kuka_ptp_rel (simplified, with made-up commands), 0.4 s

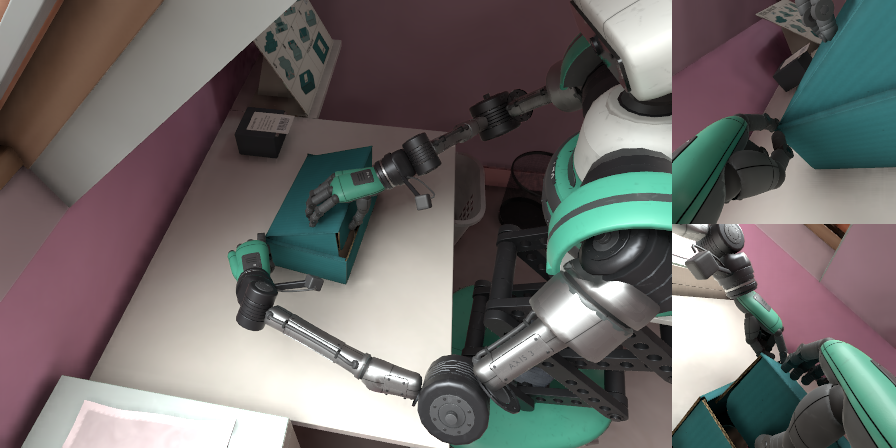R joints 47 22 -60 116 6 -63 42, 506 88 834, 35 21 -91, 78 47 41, 73, tips 16 3 124, 21 91 125, 4 90 125, -12 91 122, -28 92 108. L joints 42 34 -22 75 86 -57 -59, 630 191 757, 22 -30 -93, -53 77 -37, 0, tips 32 -78 95, 28 -111 121, 5 -40 64, -10 -37 59, -22 -37 54. Torso joints 181. Base. Camera 299 611 1539, 22 -58 -78, -94 -34 -2

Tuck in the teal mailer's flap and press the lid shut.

R: PTP_REL {A1 -0.31, A2 0.11, A3 -0.08, A4 0.06, A5 -0.20, A6 0.06, A7 0.10}
R: GRIP(76.8)
R: SET_thumb({thumb_x -1.9, thumb_y -5.6, thumb_z 0.4})
R: SET_index({index_x 0.9, index_y 5.9, index_z -0.3})
R: SET_middle({middle_x 0.0, middle_y 6.2, middle_z 0.0})
R: SET_ring({ring_x 0.0, ring_y 6.2, ring_z 0.0})
R: SET_little({little_x -0.1, little_y 4.4, little_z -2.0})
L: SET_index({index_x 1.3, index_y 0.4, index_z -0.2})
